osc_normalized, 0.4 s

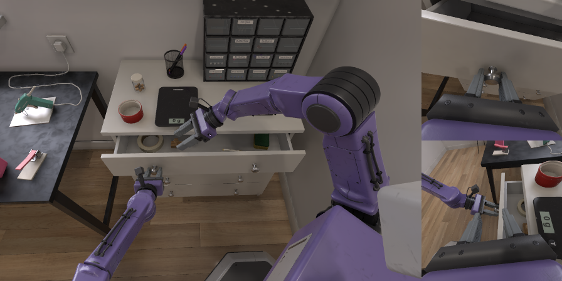R 566 -134 236, 43 67 -60, 84 -54 0, 46. L 636 -41 41, 59 -61 -52, -71 -70 1, 34. Camera 217 124 854, 37 -43 -82, -74 -68 3

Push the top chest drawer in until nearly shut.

[0.000, 0.003, 0.000, 0.000, 0.000, 0.001, 0.02, 0.203, -0.207, 0.000, 0.000, 0.000, 0.001, 0.50]
